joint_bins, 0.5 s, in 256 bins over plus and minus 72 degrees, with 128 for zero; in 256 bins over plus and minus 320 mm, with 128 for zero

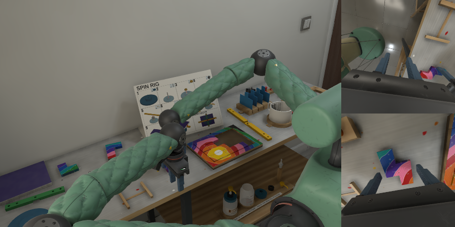R joints 111 22 -109 108 -74 74 -87, 677 57 36, 0 0 -100, -22 -98 0, 95. L joints 122 57 -107 139 -71 84 -24, 498 199 113, 0 0 -100, 98 -21 0, 45. Torso joints 471. Base. Camera -146 741 889, 66 -56 -50, -67 -74 -7

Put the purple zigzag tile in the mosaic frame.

127 128 127 128 127 126 128 220 128 128 128 128 128 128 128 102 128 128 128 128
